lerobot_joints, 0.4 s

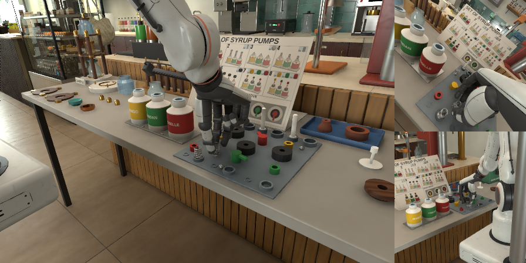R joints 42 19 123 60 33 -116, 518 -257 38, 0 0 -100, 99 10 0, 26, tips 22 43 177, 33 90 178, 9 90 178, -14 57 94, -30 55 85. Torso joints 472. Base. Camera 19 -576 338, 73 55 -41, 59 -81 -4
{"j1.pos": 41.8, "j2.pos": 19.3, "j3.pos": 122.6, "j4.pos": 60.4, "j5.pos": 33.2, "j6.pos": -116.1, "grip.pos": 19, "thumb_x.pos": 21.8, "thumb_y.pos": 42.7, "thumb_z.pos": 176.7, "index_x.pos": 33.3, "index_y.pos": 89.5, "index_z.pos": 178.3, "middle_x.pos": 8.5, "middle_y.pos": 89.8, "middle_z.pos": 177.8, "ring_x.pos": -13.9, "ring_y.pos": 56.8, "ring_z.pos": 94.0, "little_x.pos": -30.3, "little_y.pos": 55.2, "little_z.pos": 84.9, "t1.pos": 472.0, "forward.pos": 0.0, "left.pos": 0.0, "turn_left.pos": 0.0}

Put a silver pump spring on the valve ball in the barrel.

{"j1.pos": 41.8, "j2.pos": 19.3, "j3.pos": 122.6, "j4.pos": 60.5, "j5.pos": 33.2, "j6.pos": -116.2, "grip.pos": 11, "thumb_x.pos": 20.8, "thumb_y.pos": 48.4, "thumb_z.pos": 176.8, "index_x.pos": 33.3, "index_y.pos": 82.6, "index_z.pos": 178.4, "middle_x.pos": 8.5, "middle_y.pos": 84.8, "middle_z.pos": 177.8, "ring_x.pos": -14.7, "ring_y.pos": 56.9, "ring_z.pos": 93.5, "little_x.pos": -29.9, "little_y.pos": 55.2, "little_z.pos": 85.0, "t1.pos": 472.0, "forward.pos": 0.0, "left.pos": 0.0, "turn_left.pos": 0.0}
